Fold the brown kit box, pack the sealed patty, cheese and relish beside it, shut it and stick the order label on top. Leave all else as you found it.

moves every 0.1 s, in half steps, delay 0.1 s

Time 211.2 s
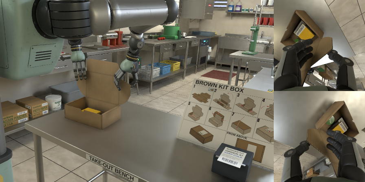C517 R488587554477597510405480476041t500470645i523528647m500529647r477528646e525496478 L424586592521597485473520594033t500525644i523474646m500474646r477474647e343490573

R484494484508558511500m500499500r500499500e529520456 L495496477492440489500t500504501m500499500r500499500
R481494485508560511500 L497494476493438487500
R479494488507560513500m500499500 L499494477493438487500
R478496490507560513500 L502496476493438487500
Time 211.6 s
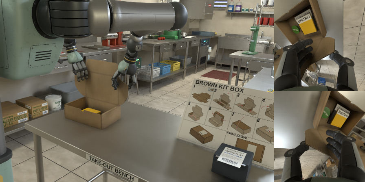C517 R485587552478594525405473517040t500470645i523527647m500528647r477528647e531500469 L424585587534594493438528573040t500530645i523473647m500473647r477472647e330496571

R477496492507562513500t500502500 L506496473493438487500r500501499e466514491
R473496494507562513500r500499500 L508496473492440489500t500499500
R469496499507560513500t500503500r500499500 L516494472492440489500t500498500
R466496504505556512500t500503499e489512519 L521494470492442489500
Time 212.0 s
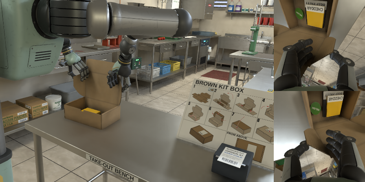C517 R480586551484591539425463555040t500470645i523527647m500527647r477526646e533505465 L425585583542591506415537537040t500531645i523473647m500473647r477474646e324499569

R461498508504546509500e484504532 L527496472494452490500t500497499
R458498513503532506500r500501500 L534498471497468494500
R468498512501516503500t500504499r500501500 L529498477497484496500t500496499r500498501
R484498505 L518498487t500496499r500497501
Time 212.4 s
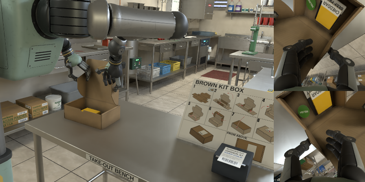C517 R472586554492589545447458573039t500470645i523527647m500527647r477526646e529506472 L431584578544588516410543509040t500531645i523473647m500473647r477474646e329500571

L506498494500498500500
hold
hold
Lt500496499
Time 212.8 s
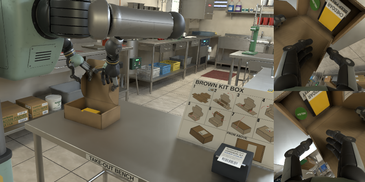C517 R471586554492589545448458574038t500472645i523527647m500527647r477527646e529506473 L432584577544588517410543507039t500529645i523473647m500473647r477473647e329500571

R509484489t500499500i500503500m500503500r500503500 L488482500t500499499i500497500m500497500r500498500
R524456470 L465454506r500497500
R546440459495502509500t500498500 L445442517490498501500t500501500r500498500
R563444460485506524500t500498500m500501500 L433448534473496503500t500501500e444474478
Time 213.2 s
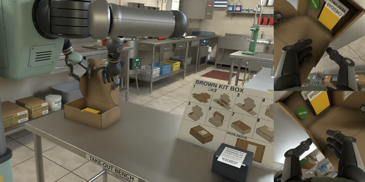C517 R475580550491589545448458574041t500471645i523529647m500529647r477529646e533502465 L427578578544589516410543506041t500529644i523471647m500471647r477471647e322497568

R579464468472508537500 L432466552456494505500t500502501
R591482480464510549500 L437484568441490508500
R590498490458510555500e502498492 L450500570432488508500e539494517
R563518510461510554500e485490540 L480518553433488506500t500501500e583488528
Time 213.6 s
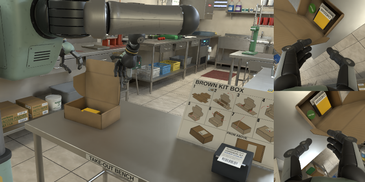C517 R492573543467590527466462586043t500469645i523530647m500530647r477529646e537501456 L413572589541590486409539486043t500531645i523470647m500470647r477470647e320495567

R536530522463510550500e469488577 L503532540436490508500e624488537
R518538529465510547500e453496602 L515538531441490508500e653500530
R507538533468510546500e437508614 L525538521444488506500e661522518
R495540534468510546500e418528624 L533538514444488506500e665550507
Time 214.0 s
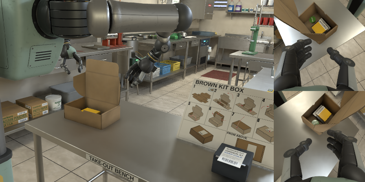C517 R499580549435576507485478596043t500469645i523530647m500530647r477530646e528500475 L414579598539576448409522463044t500531645i523470647m500470647r477470647e349495574

R477534533466510545500e402558619 L541534500444488506500e654582490
R462526532469510544500 L547528485445490504500e617614478
R469512519480506528500 L531516481464494503500e558584482
R486502501491502511500 L506504485486498501500
